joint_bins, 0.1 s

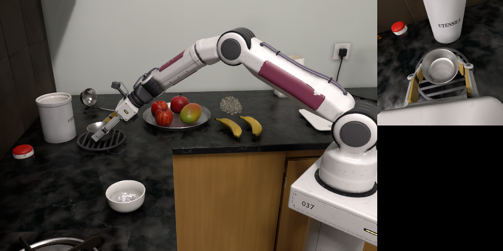R joints 78 58 67 -113 -23 -85, 299 -795 47, 50 -57 -65, -75 -66 0, 87. Camera 942 208 582, -69 -60 -41, -66 75 0

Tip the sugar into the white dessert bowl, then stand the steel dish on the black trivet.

128 128 128 128 128 128 134
